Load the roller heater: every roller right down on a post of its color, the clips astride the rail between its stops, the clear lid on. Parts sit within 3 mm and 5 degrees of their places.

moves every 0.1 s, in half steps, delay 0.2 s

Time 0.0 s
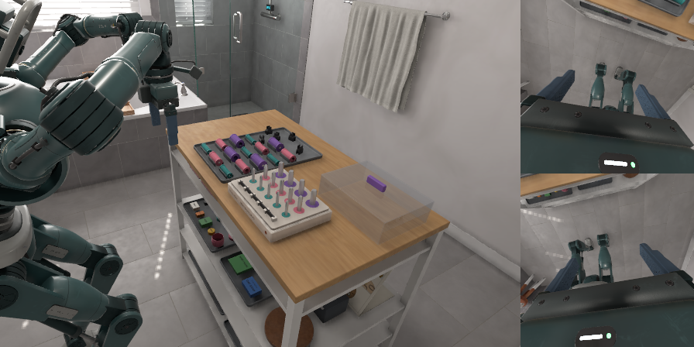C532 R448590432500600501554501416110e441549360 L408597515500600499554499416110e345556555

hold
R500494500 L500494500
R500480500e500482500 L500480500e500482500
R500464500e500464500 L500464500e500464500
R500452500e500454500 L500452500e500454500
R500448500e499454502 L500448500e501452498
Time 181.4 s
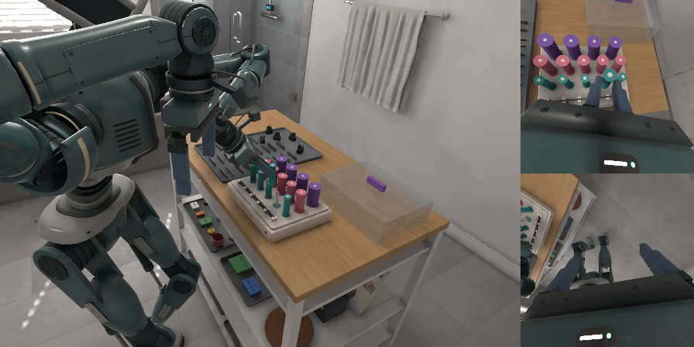C532 R479573365501600500482501402110e424533316 L514623448568571518526500403020e501562506

L514524504
L503524502
L502528501
L500538500
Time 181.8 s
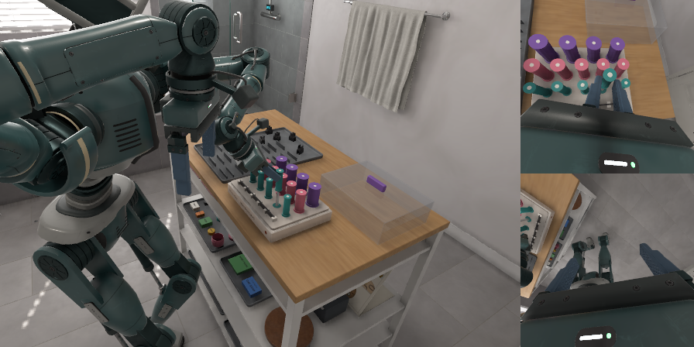C532 R479573365501600500482501402110e424533316 L519629450568571519527501404020e501566508

L500548500e505520489
L500548500
L498542499
L500528500
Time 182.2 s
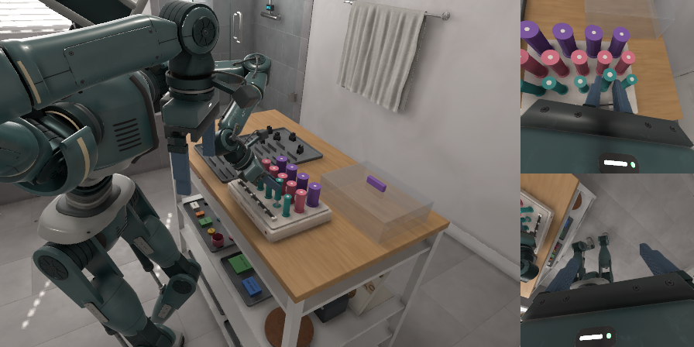C532 R479573365501600500482500402110e424533316 L519637450568571519527501404020e501570507

L500516500
hold
hold
hold
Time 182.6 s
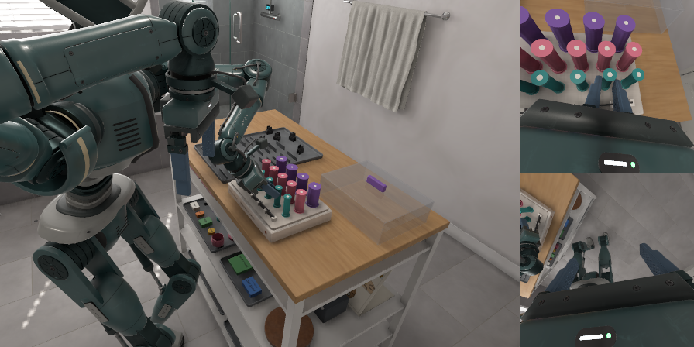C532 R479574365501600500482501402110e424533316 L519643450568571520527501404020e502574505

L500502500499500502510
L500502500499500502509
hold
hold
hold
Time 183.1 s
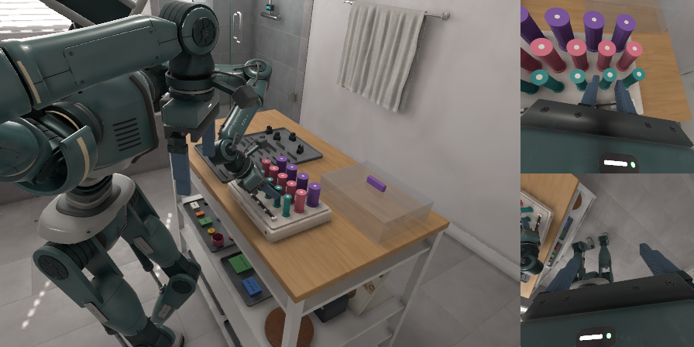C532 R479574365501600500482501402110e424533316 L519643450568571519527500404029e502574505

hold
L500486500
L499472502
L500460504
L501454510500496500500
L501458529497490501500e491472530
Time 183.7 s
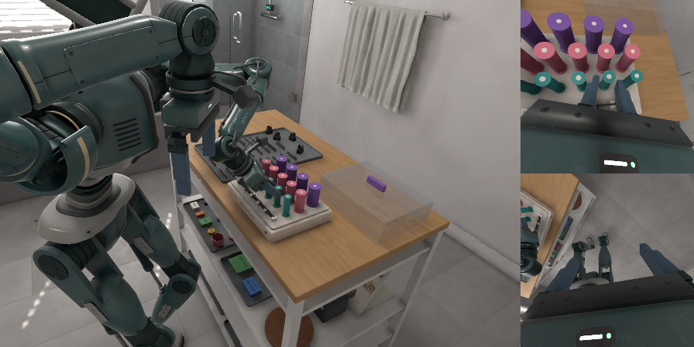C532 R479573365501600500482501402110e424533316 L519639450567571519527500404029e502571507

L500466552497484501505e486474548
L500476578494476501500e478484569
L500484597493468503500e470492578
L500490606493462503500e464498588
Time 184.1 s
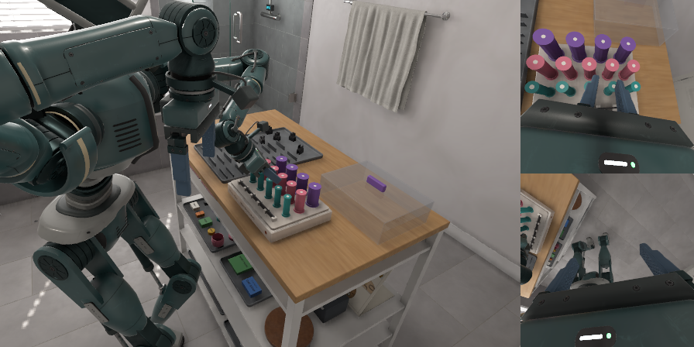C532 R479574365501600501482501402110e424533316 L519631456566572522533499406034e500567513

L497496609493460503500e457504584
L498502608493462503500e451506582
L500506609493460503500e446508579
L500508606493460503500e443510573
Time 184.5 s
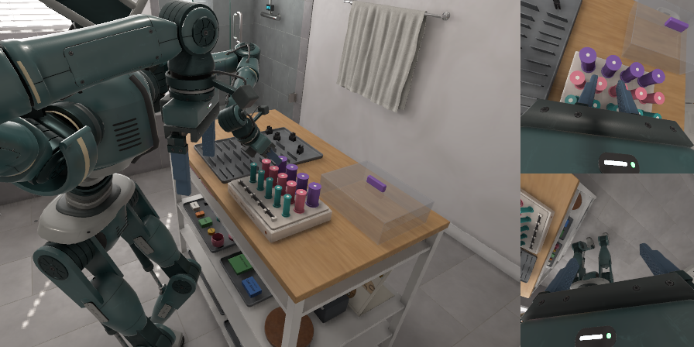C532 R479574365501600500482501402110e424533316 L519629478557575535557495418034e492566531

L500512606493462503500e438512569
L500516606492462505500e435512563
L500518609491460504500e431514558
L500518609492462502500e434516548
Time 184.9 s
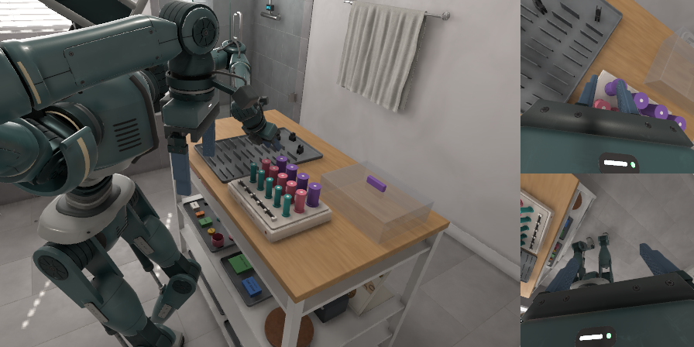C532 R479573365501600501482501402110e424533316 L519631501543578545578493438034e479568547

L498520608493462503500
L500524606493462503500
L500524606493462503500
L500522606493462503500
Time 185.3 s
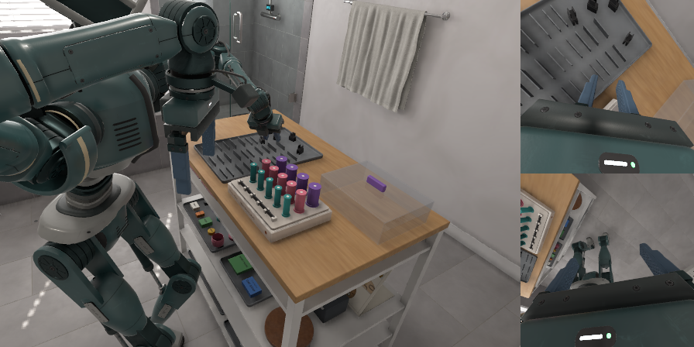C532 R479573365501600500482501402110e424532316 L519635525527582550593492464034e465572559

L498524608493462503500
L500524606493462503500
L500524606493462503500
L500522606493462503500
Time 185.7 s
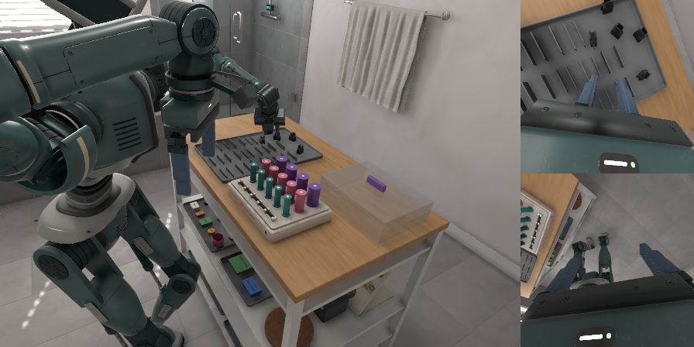C532 R479574365501600500482501402110e424533316 L519640548510585551599493492034e455574564

L500522606493462503500
L500520606492462502500
L500518606493462503500
Re499500502 L499516599493466503500e531496489
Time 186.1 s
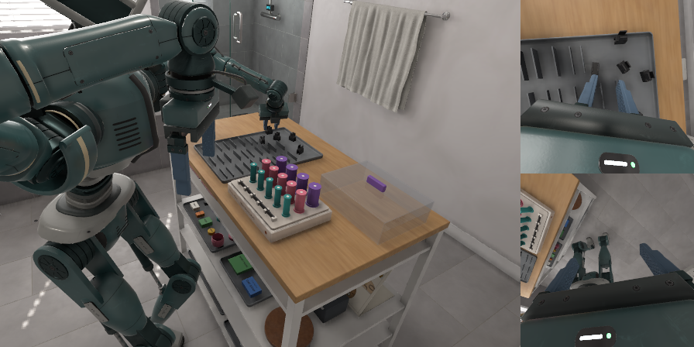C532 R479573365501600500482501402110e424533316 L519645571494588546598496521034e453575564

L499514589494472501500
L502508565497480501500
L499510539499488502500
L500506519
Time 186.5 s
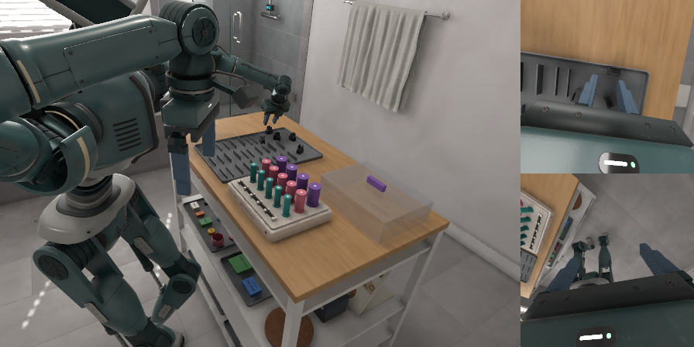C532 R479574365501600500482501402110e424533316 L519649592481591538589499545034e458575562

hold
hold
hold
hold
